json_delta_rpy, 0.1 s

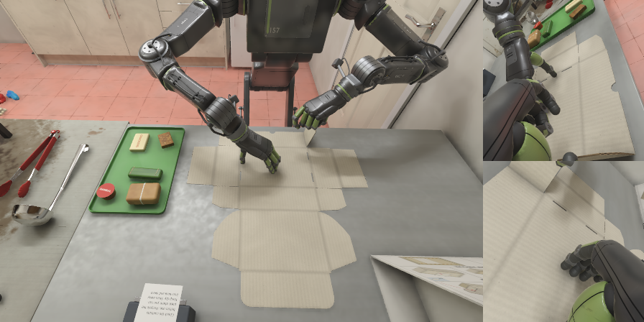R 488 -102 15, 2 0 -100, 11 99 1, 78, tips 16 0 124, 21 93 125, 4 91 124, -12 93 122, -27 94 107. L 392 56 79, 4 -12 -99, -29 95 -13, 32, tips 15 -15 109, 15 -82 112, 6 -44 75, -10 -40 66, -21 -39 60. Base. Camera 952 -154 588, -63 0 -77, -1 100 1

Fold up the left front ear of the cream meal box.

{"right": {"position": {"x": 0.1, "y": -0.4, "z": -0.1}, "grip": 0.78}, "left": {"position": {"x": 0.3, "y": -9.7, "z": -3.1}, "rotation": {"roll": -0.9, "pitch": -0.2, "yaw": 0.2}, "grip": 0.33, "thumb": {"thumb_x": -0.3, "thumb_y": 1.2, "thumb_z": 0.4}}}
